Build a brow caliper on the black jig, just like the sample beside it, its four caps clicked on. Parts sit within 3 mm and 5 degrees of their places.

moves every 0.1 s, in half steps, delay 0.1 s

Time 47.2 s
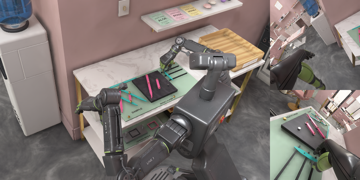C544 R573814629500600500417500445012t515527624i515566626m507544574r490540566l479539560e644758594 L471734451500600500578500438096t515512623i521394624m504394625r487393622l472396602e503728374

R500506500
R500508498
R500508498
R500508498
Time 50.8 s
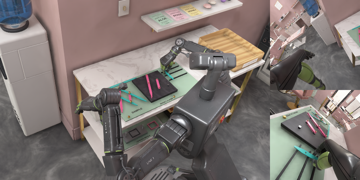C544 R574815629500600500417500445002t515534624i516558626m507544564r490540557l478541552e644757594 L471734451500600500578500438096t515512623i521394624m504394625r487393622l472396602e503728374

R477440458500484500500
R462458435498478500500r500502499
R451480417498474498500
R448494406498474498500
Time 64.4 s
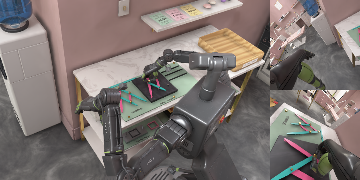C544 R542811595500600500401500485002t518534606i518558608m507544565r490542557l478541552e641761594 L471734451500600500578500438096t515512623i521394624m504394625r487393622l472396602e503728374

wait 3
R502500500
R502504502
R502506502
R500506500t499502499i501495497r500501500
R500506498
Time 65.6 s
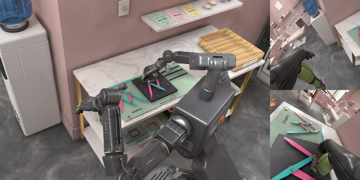C544 R542813595500600500401500485002t517534606i518558607m507544565r490542557l478541552e641762594 L471734451500600500578500438096t515512623i521394624m504394625r487393622l472396602e503728374

Ri501496499
Rt500501500i500499500
Rt500499500i500501500
Rt500496500i499503499
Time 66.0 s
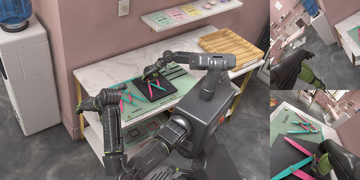C544 R543813595500600500401500485003t517534606i518559608m507544565r490542557l478541552e641762594 L471734451500600500578500438096t515512623i521394624m504394625r487393622l472396602e503728374

Rt500496501
Rt500498500
Ri500501500
R500490498i500502500m500499504r500498502l500499502
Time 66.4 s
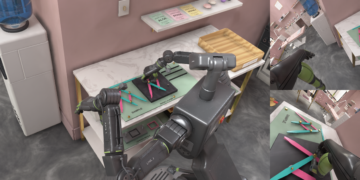C544 R543813595500600500401500485008t517530607i518561607m507544565r490542557l478541552e641762594 L471734451500600500578500438096t515512623i521394624m504394625r487393622l472396602e503728374

R500484498m500500506r500498504l500499504
R500482500i500501501m500500506r500499503l500499503
R502486500m500500505r500500502
R502492500m500500504r500500502l501500502
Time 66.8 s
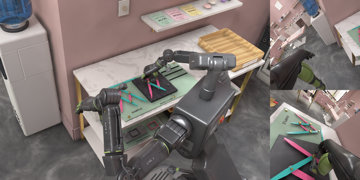C544 R543811595500600500401500485008t517530606i518563608m507544571r490541561l478540556e641761594 L471734451500600500578500438096t515512623i521394624m504394625r487393622l472396602e503728374

hold
Rr500500502
Rr500500502l500500502
Rt500505500i500495500r500500503l500499502
R500500500
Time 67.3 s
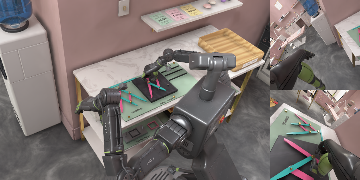C544 R543810595500600500401500485007t517531606i518562608m507544574r490541564l478539559e641761594 L471734451500600500578500438096t515512623i521394624m504394625r487393622l472396602e503728374

R498500498i500495500
Rt500502500i501494500
R500500500
Rt500502500i501494499
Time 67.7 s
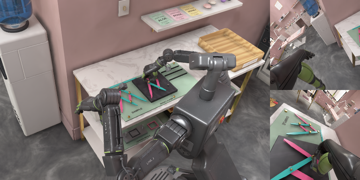C544 R542811595500600500401500485000t517535606i519555608m507544574r490541566l478539559e641761594 L471734451500600500578500438096t515512623i521394624m504394625r487393622l472396602e503728374

Rt500502500
R502500498t500503500
R502502498t500503500
R502508500t500504500
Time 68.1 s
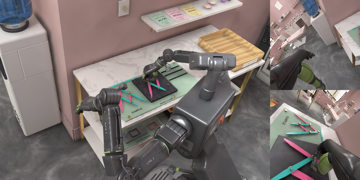C544 R542811595500600500401500485000t517538607i519552608m507544574r490541566l478539559e641761594 L471734451500600500578500438096t515512623i521394624m504394625r487393622l472396602e503728374

R500512500t500505500
R502518500t500502500
R502524500t501505497i501495497m500500499r500500499l501501499
R504528500t502510494i502489494m500500497r500500497l501501498
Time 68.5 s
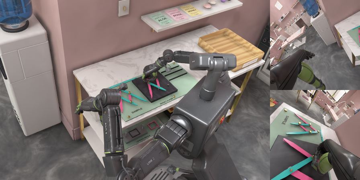C544 R542812595499600500401499486000t517541605i520552606m507544574r490541565l478539559e641762594 L472734451499600500578500438096t515512623i521394624m504394625r487393622l472396602e503728374

R504532500t503515491i503485491l501501497
R504532500m500500497r500500497
R506530500m500500497r500500497l501500498
Rm500500497l500500498
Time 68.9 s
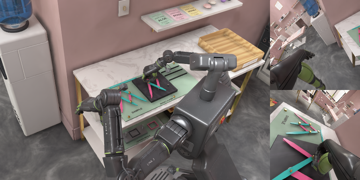C544 R542812595498600501401498486000t517541604i520551605m507544570r490541562l479540556e640762594 L472734450499600500578501438096t515512623i521394624m504394625r487393622l472396602e503728374

Rm500500497r500500497l500500498
Rm500500497l500500498
Rm500500497r500501497l500501498
R506528502t503515492r500500498l500500498
R508510505t502509496i501492496m500500501r500500501l501500500
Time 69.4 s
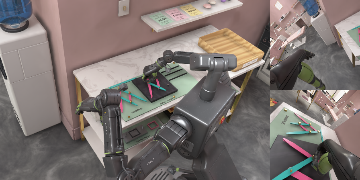C544 R542812595498600501401499486000t517541604i520551605m507544566r490541558l478540553e640762594 L472734450499600500578501438096t515512623i521394624m504394625r487393622l472396602e503728374

R515490513498502496500t501497501i499505501m500500505l500500503
R533480540500508498500t500488502i498514502m499500506r500499506l500499504
R552474566500512502500t500487502i497515502m499500506
R565484578500514502500t500490502m500500505r500500504l500500502
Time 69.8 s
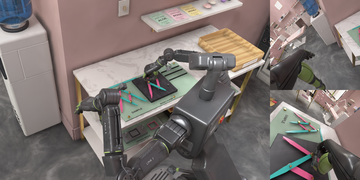C544 R545810599500600500401501488000t518538605i520556606m507544570r490540561l478540555e643760594 L471734451500600500578500438096t515512623i521394624m504394625r487393622l472396602e503728374

R567492585500516500500m500500503r500500502l501500502e543468493
R567498587500516500500t500498500r500500502e537470492
R565498586500516500500r500500502l500500502
R566498587500516500500l500500502
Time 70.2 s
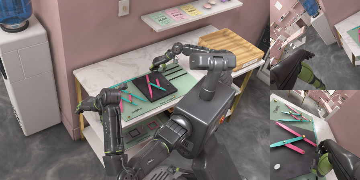C544 R560808619500600500400500501012t518528607i518566608m506544574r490540565l479539558e654753592 L471734451500600500578500438096t515512623i521394624m504394625r487393622l472396602e503728374

R566498587500516500500
R564498586502516500500
R566500587502516498500
R565498584500516498500
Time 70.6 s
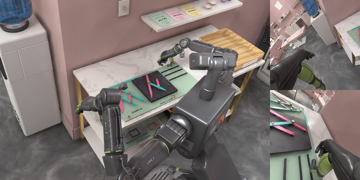C544 R575808638500600500401500513012t518528606i518566608m506544574r490540566l479539560e656751591 L472734451500600500578500438096t515512623i521394624m504394625r487393622l472396602e503728374

R565500582500516500500
R561510580500516500500
R553524572500514500500
R533538544500510500500
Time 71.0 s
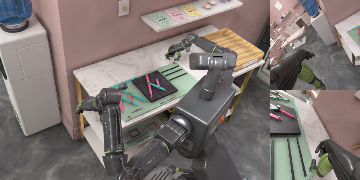C544 R588810656500600499403500524012t518528606i518566608m506544574r490540566l479539560e652754592 L472734451499600500578500438096t515512623i521394624m504394625r487393622l472396602e503728374

R515542519502508498500
R504532504
R500516500
R500506498
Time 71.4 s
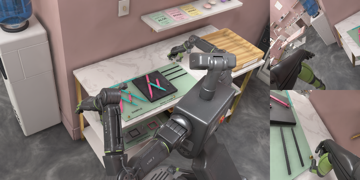C544 R591818661500600500404500529013t518528606i518566608m506544574r490540566l479539560e650757592 L472734451500600500578500438096t515512623i521394624m504394625r487393622l472396602e503728374

R500500498
hold
hold
hold
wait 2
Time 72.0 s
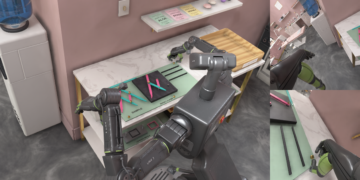C544 R591819661500600500404500529013t518528606i518566608m506544574r490540566l479539560e650757592 L472734451500600500578500438096t515512623i521394624m504394625r487393622l472396602e503728374

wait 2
R498500498
R498504496
R498508494
R500508496
R500508498
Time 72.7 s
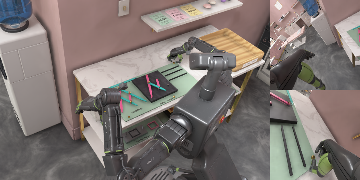C544 R591820660500600500404500529013t518528606i518566608m506544574r490540566l479539560e650758592 L472734451500600500578500438096t515512623i521394624m504394625r487393622l472396602e503728374

R500510498
R500510498
R500506500
R498504500
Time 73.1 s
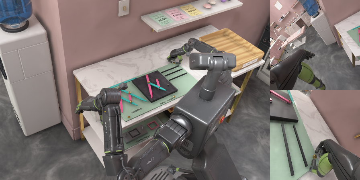C544 R591822660500600500404500529013t518528606i518566608m506544574r490540566l479539560e650759592 L472734451500600500578500438096t515512623i521394624m504394625r487393622l472396602e503728374

R498504498
R500504498
hold
R500498498i499500501
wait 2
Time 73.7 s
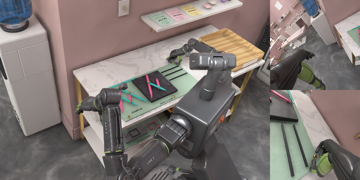C544 R591823660500600500404500529012t518528606i517566608m506544574r490540566l479539560e650759592 L472734451500600500578500438096t515512623i521394624m504394625r487393622l472396602e503728374

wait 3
R502498500t500505500i501495500
R502498502
R502500504i501495500
Rt500502500i500495500
R502498500i500495500
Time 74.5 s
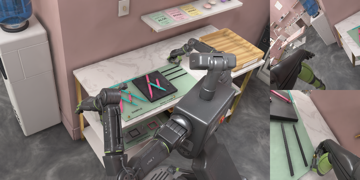C544 R591823660500600500404500529005t518532606i518561608m506544574r490540566l479539560e649759592 L472734451500600500578500438096t515512623i521394624m504394625r487393622l472396602e503728374

Rt500501500i500495500
Rt500499499i500499499
Rt500502498i500498498m500500498r500500498l500500499
Ri501498498m500500497r500500497l501500497
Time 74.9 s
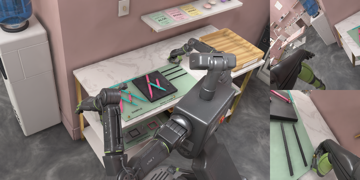C544 R591823660500600500404500529004t517532606i518559608m506544574r490540566l479539560e649759592 L471734451500600500578500438096t515512623i521394624m504394625r487393622l472396602e503728374

R500496498t501504499i501497499m500500497
R500492498i501496499m500500497r500500497l501500497
R500482500m500500497r500500497l500500498
R498468500t500503499m500500497r500500497l500500498
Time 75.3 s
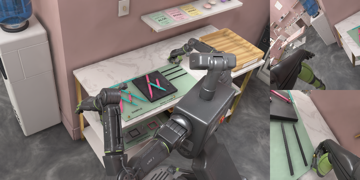C544 R591822660500600500404500529003t518533606i519558608m506544570r490540563l479539556e650758592 L472734451500600500578500438096t515512623i521394624m504394625r487393622l472396602e503728374

R495450490500498500500m500500497r500500497l500500498
R488434471500496500500
R479434451500494502500i500496498m500500497r500501498l500501498
R469460424500490502500
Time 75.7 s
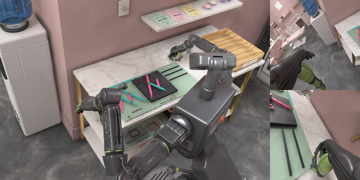C544 R590813658500600500404500528003t518533606i519558608m506544567r491540560l479539554e653754591 L471734451500600500578500438096t515512623i521394624m504394625r487393622l472396602e503728374

R460484403500490500500
R457496397498490500500m500501499r499501499l500501499
R455498397498490500500
R455500397500490500500
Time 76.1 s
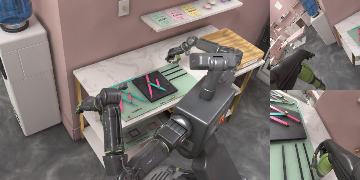C544 R581808637500600500402500520003t518533606i518558608m506544565r490541558l478541553e663746588 L472734451500600500578500438096t515512623i521394624m504394625r487393622l472396602e503728374

R457500397500490500500
R457500397498490502500
R457498399498490502500
R457498399500490500500
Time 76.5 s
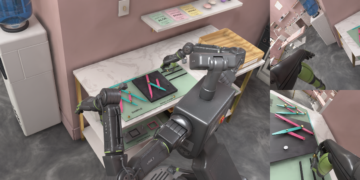C544 R572808614500600500401500513003t518533606i518558608m506545564r490541558l478541552e665745587 L472734451500600500578500438096t515512623i521394624m504394625r487393622l472396602e503728374

R457500399500490500500
R458500403498490500500
R464502413498492500500
R470508432498494500500e479524509
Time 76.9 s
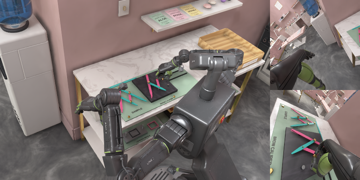C544 R563808593500600500400500505003t518533606i518558608m506545564r490541558l478541552e661750588 L471734451500600500578500438096t515512623i521394624m504394625r487393622l472396602e503728374

R481512457498496500500e484514507
R491510481e492508503
R498508496
hold
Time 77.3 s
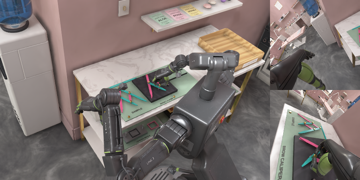C544 R559811585500600499400500503003t518533606i518558608m506545564r490541558l478541552e658752589 L471734451500600500578500438096t515512623i521394624m504394625r487393622l472396602e503728374

hold
R502500500502500500500
hold
hold
